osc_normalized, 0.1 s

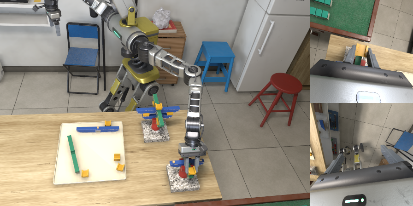R 387 -259 343, 0 0 -100, 0 -100 0, 110. L 169 833 178, 19 46 -87, 92 -39 -1, 32. Base. Camera 751 1262 1204, -44 -58 -69, -84 53 10

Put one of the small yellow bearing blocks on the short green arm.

[0.000, 0.000, 0.000, 0.000, 0.000, 0.000, -1.00, 0.002, -0.003, -0.014, 0.000, 0.000, 0.000, 0.60, 0.000, 0.000, 0.000]
